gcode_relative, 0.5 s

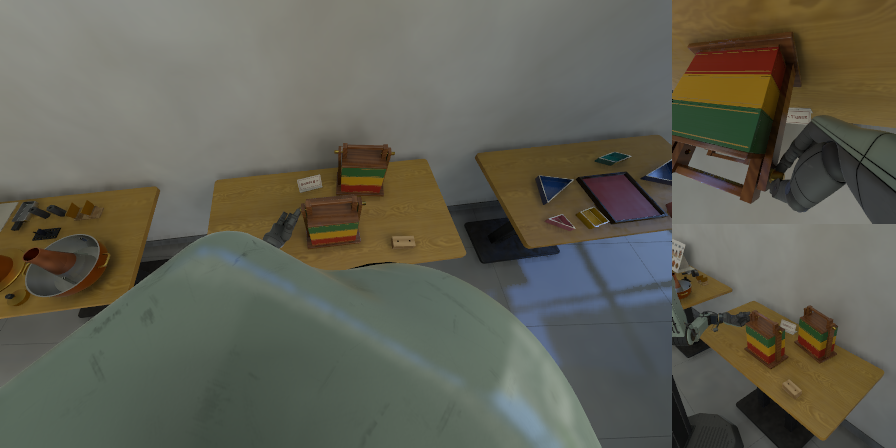R 299 456 977, 86 6 51, 42 48 -77, 4, tips 21 38 148, 23 68 151, 8 55 76, -14 52 67. Head 43 63. Camera 77 44 1728, 34 31 -89, 68 -73 0

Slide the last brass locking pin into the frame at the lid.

G91 G1 X-0.3 Y0.6 Z-0.2 A0.0 B0.0 C0.0 S6.9
M100 (thumb) -2.4 -11.3 2.4
M100 (index) -1.1 11.0 3.3
